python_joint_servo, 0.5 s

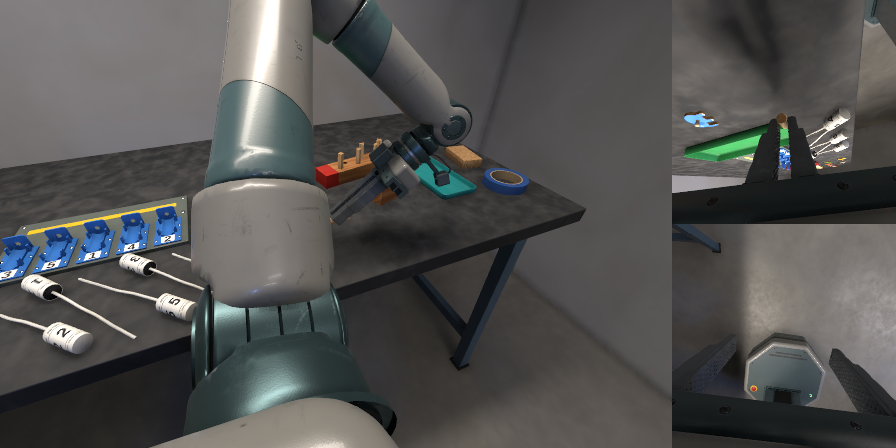R joints 106 6 -79 93 -73 101 -90, 516 79 988, 0 0 -100, 0 -100 0, 128. L joints -12 131 -16 118 124 -95 2, 239 563 921, -71 12 -69, -19 -98 3, 12. Torso joints 533. Camera 81 85 1273, 24 76 -60, 95 -31 0
right.servo_j([1.851, 0.102, -1.380, 1.615, -1.277, 1.769, -1.572])
right.gripper.move(0.128)
left.servo_j([-0.204, 2.286, -0.283, 2.056, 2.160, -1.663, 0.027])
left.gripper.move(0.012)
torso.move(0.533)

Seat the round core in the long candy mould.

right.servo_j([1.852, 0.102, -1.380, 1.612, -1.277, 1.770, -1.574])
left.servo_j([0.203, 2.219, -0.459, 1.787, 2.073, -1.669, -0.339])
left.gripper.move(0.000)
torso.move(0.531)
